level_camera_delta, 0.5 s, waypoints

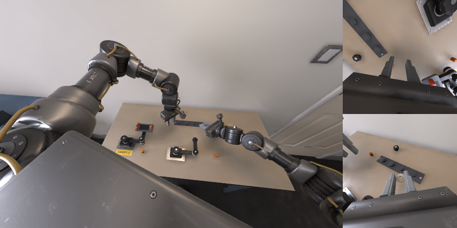R 204 619 402, -47 58 67, 81 -1 58, 23. L -4 600 409, 1 100 -1, -79 0 -62, 32. Head 25 52. Camera 701, 0 78 62, 100 0 0

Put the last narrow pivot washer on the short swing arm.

R452469374500464500495 L500500500
